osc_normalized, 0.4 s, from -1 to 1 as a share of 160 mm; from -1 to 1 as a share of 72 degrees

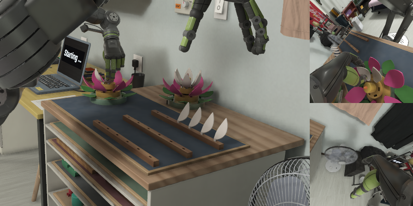R 422 -378 387, 0 -1 -100, 100 0 0, 96, tips 15 -12 123, 21 106 124, 4 106 125, -13 107 122, -28 104 102. L 297 517 120, 0 1 -100, -8 100 1, 21, tips 15 -29 124, 24 -65 125, 6 -65 125, -10 -40 62, -22 -40 56. Base. Camera 199 -1031 493, 17 94 -29, 99 -17 4

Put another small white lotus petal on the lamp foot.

[-0.001, -0.005, -0.001, 0.000, 0.000, 0.000, -1.00, 0.000, 0.000, 0.000, 0.000, 0.000, 0.000, 0.000, 0.000, 0.000, 0.000, 0.000, 0.000, 0.000, 0.000, 0.000, 0.049, -0.088, 0.226, 0.201, 0.021, 0.014, 0.57, 0.000, 0.000, 0.000, 0.000, 0.000, 0.000, 0.000, 0.000, 0.000, -0.002, -0.003, 0.011, 0.003, 0.006, 0.014, 0.000, 0.000, 0.000]
